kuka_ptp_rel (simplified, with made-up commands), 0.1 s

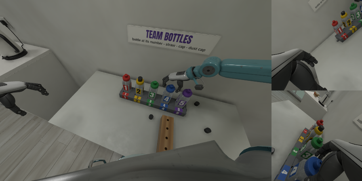R joints 108 74 -122 115 88 -34 -5, 442 -289 194, 0 0 -100, 72 70 0, 64, tips 15 7 124, 21 86 125, 4 86 125. L joints 113 96 -104 125 88 -57 5, 397 373 293, 0 0 -100, -90 43 0, 85, tips 15 3 124, 21 -97 125, 4 -97 125. Torso joints 353. Base. Camera 127 -13 623, 61 -11 -78, -18 -98 0

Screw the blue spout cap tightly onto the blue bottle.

R: PTP_REL {A1 -1.80, A2 -1.19, A3 2.17, A4 -3.24, A5 8.49, A6 -2.94, A7 -13.15}
L: PTP_REL {A1 -0.01, A2 -0.01, A3 -0.02, A4 -0.07, A5 0.03, A6 0.03, A7 -0.07}
L: GRIP(84.5)
